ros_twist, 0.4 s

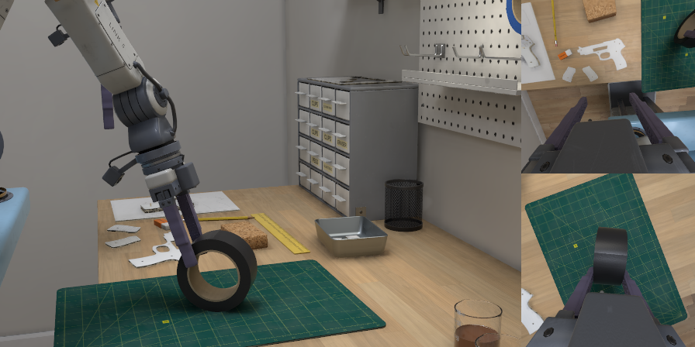R 631 -44 88, 28 -13 -95, -42 -91 0, 48. L 518 254 266, 0 0 -100, 0 -100 0, 80. Camera 505 -1028 409, 23 95 -20, 97 -23 -2

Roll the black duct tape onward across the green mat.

right_twist: {linear: {x: -0.001, y: 0.002, z: -0.001}, angular: {x: 0.00, y: 0.00, z: 0.00}}
right_gripper: {position: 0.045}
left_twist: {linear: {x: 0.000, y: 0.000, z: 0.000}, angular: {x: 0.00, y: 0.00, z: 0.00}}
left_gripper: {position: 0.080}
